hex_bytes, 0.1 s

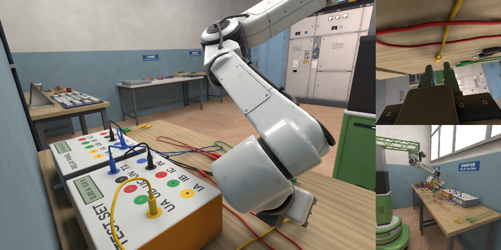R 194 294 331, 56 67 48, -65 0 76, 22. Base. Camera 335, -2 31 95, 100 6 0

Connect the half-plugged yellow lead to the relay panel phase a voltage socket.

8147FF85D800800800C2D800800800
